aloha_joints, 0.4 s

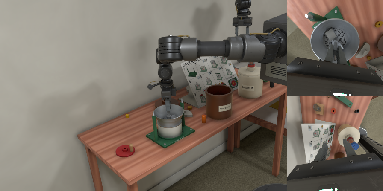R joints 128 30 -128 100 -67 28 -137, 540 -280 1162, 1 0 -100, -93 -37 -1, 50. L joints 103 55 -124 101 -66 3 -4, 484 437 965, 0 1 -100, 67 -74 -1, 13. Torso joints 824. Base. Camera -551 1345 1707, 73 -53 -43, -63 -77 -11
[1.795, 0.957, -2.169, 1.761, -1.149, 0.050, -0.064, 0.12, 2.229, 0.524, -2.238, 1.747, -1.172, 0.494, -2.392, 0.45, 0.824, 0.000, 0.000, 0.000]

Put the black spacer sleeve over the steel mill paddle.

[1.797, 0.958, -2.168, 1.762, -1.151, 0.051, -0.065, 0.30, 2.229, 0.525, -2.238, 1.747, -1.172, 0.494, -2.392, 0.45, 0.825, 0.000, 0.000, 0.000]
